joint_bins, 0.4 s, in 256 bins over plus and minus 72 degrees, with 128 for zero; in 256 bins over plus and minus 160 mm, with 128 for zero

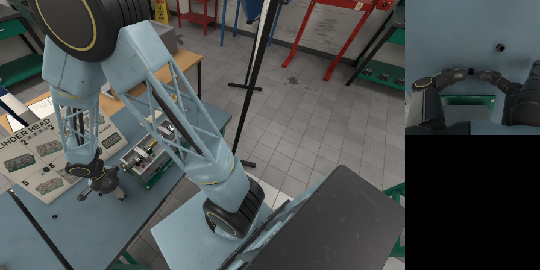R joints -17 30 23 130 -26 25 47, 447 297 13, -1 1 -100, 97 25 0, 20, tips 0 -23 158, 30 125 157, 0 20 160, -30 124 158. Torso joints 476. Base. Camera 0 158 779, 48 -37 -79, -61 -79 0

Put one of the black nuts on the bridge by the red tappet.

128 129 128 128 128 128 128 33 128 128 128 128 128 128 128 128 128 128 128 128 128 128 128 128
